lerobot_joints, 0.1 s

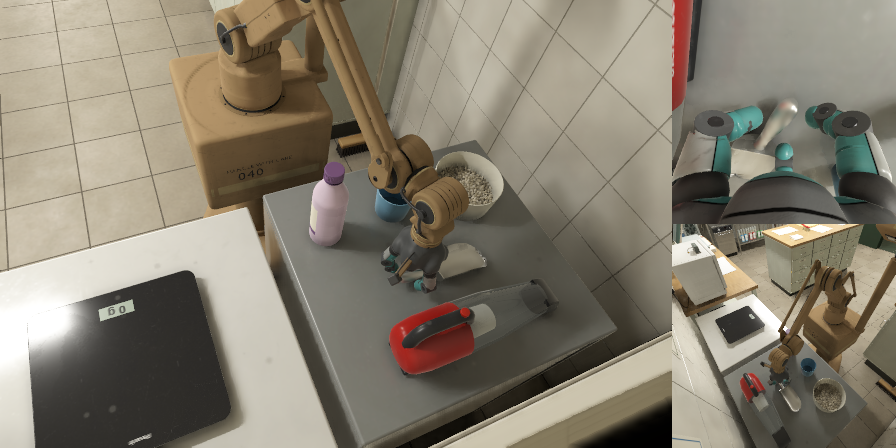R joints -15 45 129 -1 87 -165, 637 155 42, 5 0 -100, -100 0 -5, 51, tips 0 -36 119, 31 18 119, -31 18 119. Torso joints 69. Camera 949 -234 858, -47 29 -83, 38 92 10
{"j1.pos": -14.6, "j2.pos": 44.8, "j3.pos": 129.4, "j4.pos": -0.9, "j5.pos": 87.3, "j6.pos": -165.3, "grip.pos": 38, "thumb_x.pos": 0.0, "thumb_y.pos": -36.0, "thumb_z.pos": 119.3, "index_x.pos": 31.1, "index_y.pos": 17.9, "index_z.pos": 119.3, "middle_x.pos": -31.1, "middle_y.pos": 17.9, "middle_z.pos": 119.3, "t1.pos": 69.2}

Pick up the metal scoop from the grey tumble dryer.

{"j1.pos": -14.6, "j2.pos": 45.4, "j3.pos": 130.1, "j4.pos": -0.9, "j5.pos": 87.3, "j6.pos": -165.3, "grip.pos": 39, "thumb_x.pos": 0.0, "thumb_y.pos": -36.2, "thumb_z.pos": 119.1, "index_x.pos": 31.4, "index_y.pos": 18.1, "index_z.pos": 119.4, "middle_x.pos": -31.4, "middle_y.pos": 18.1, "middle_z.pos": 119.4, "t1.pos": 69.2}
